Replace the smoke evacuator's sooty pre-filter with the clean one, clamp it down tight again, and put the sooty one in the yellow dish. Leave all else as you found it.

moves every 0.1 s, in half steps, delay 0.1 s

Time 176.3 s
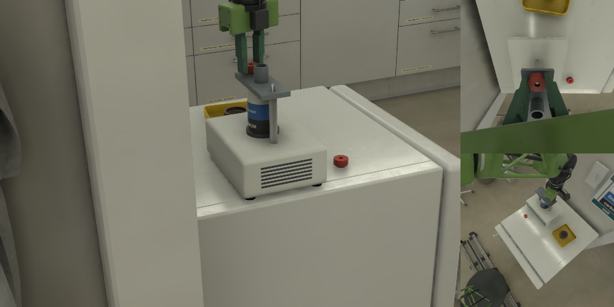C525 R508617584500600500583500556027e601500624

R500500500500512500500
R500500500500542500500
R500500500500570500500
R500500500500580500500
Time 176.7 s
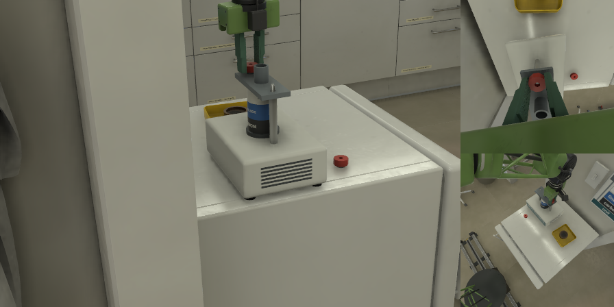C525 R508617584500600500595500530026e601500624

R500500500500582500500
R500500500500584500500
R500500500500584500500
R500500500500582500500
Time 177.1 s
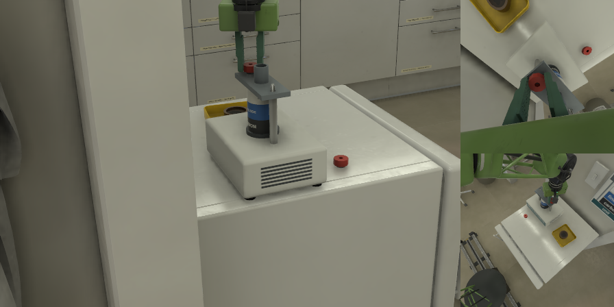C525 R508617584500600500597500477026e602500624

R500500500500582500500
R500500500500584500500
R500500500500584500500
R500500500500584500500
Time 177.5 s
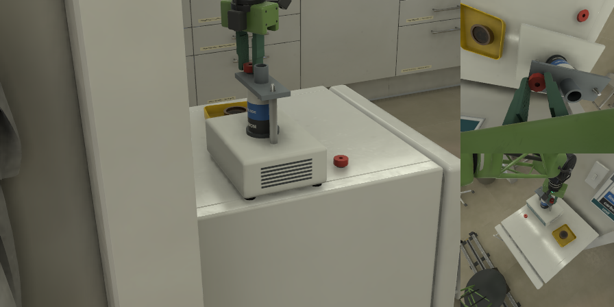C525 R508617584500600500560500420026e602500624

R500500500500582500500
R500500500500582500500
R500500500500584500500
R500500500500584500500
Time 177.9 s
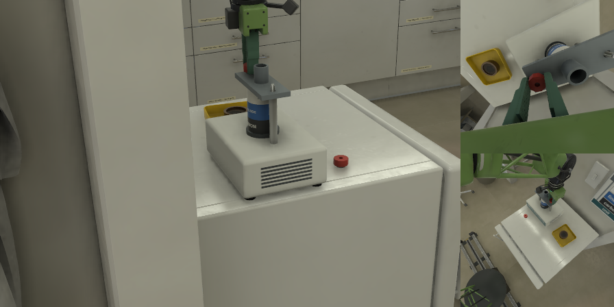C525 R508617584500600500503500400026e602500624

R500500500500582500500
R500500500500582500500
R500500500500584500500
R500500500500584500500
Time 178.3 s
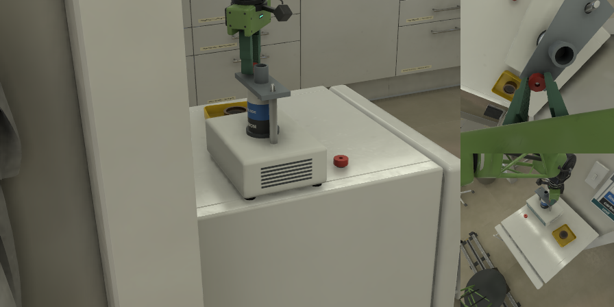C525 R508618584500600500445500417026e602500624

R500500500500584500500
R500500500500582500500
R501500502500582500500
R501500502500584500500
